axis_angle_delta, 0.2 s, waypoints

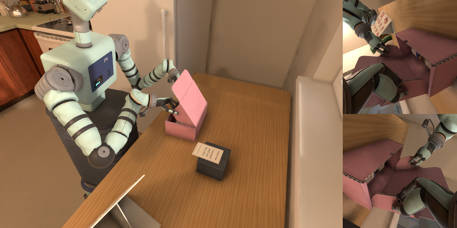R 480 -6 929, 88 -20 -43, 26 96 9, 0, tips 11 27 104, 17 35 103, 3 38 102. L 494 186 927, 90 3 -43, -6 100 -7, 0, tips 12 -27 103, 17 -36 103, 3 -38 102. Base. Camera 676 -692 1497, -24 73 -63, 95 30 -2

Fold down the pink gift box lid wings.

right position: -0.7 0.0 -1.5; rotation: -0.12 -0.99 0.12 8.1; gripper: 0.0; thumb: 0.7 3.6 -2.0; index: -0.4 -2.2 -1.6; middle: 0.1 -0.5 -0.3
left position: -0.7 0.2 -1.4; rotation: 0.00 -1.00 -0.06 7.7; thumb: 0.5 -3.3 -1.8; index: -0.3 2.2 -1.5; middle: 0.1 0.6 -0.4
base: 0.0 0.0 0.0
